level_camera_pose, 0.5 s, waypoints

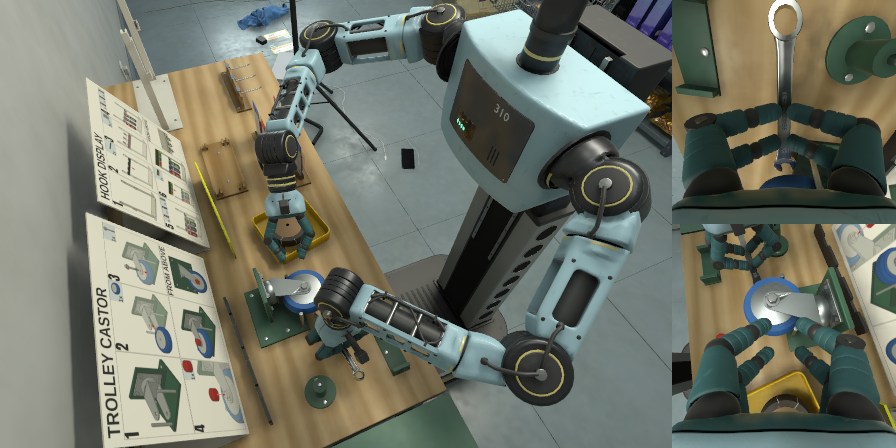R -91 749 467, 11 75 -65, -98 0 -17, 24, tips 18 -20 131, 19 20 131, -19 20 131, -19 -19 131. L 9 835 301, 0 100 0, -86 0 -50, 3, tips 19 10 109, 19 -10 109, -19 -10 109, -19 10 109. Base. Camera 1672, 0 81 59, 100 -1 0
R477687367511575435402500483024t500500500i500500500m500500500r500500500 L502709325500600500414500450003t500500500i500500500m500500500r500500500 B500500500

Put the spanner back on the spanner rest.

R481688367506576435400500490036t500494500i500506500m500506500r500493500 L507709325500600500414500449000t500498499i500504497m500505497r500495496
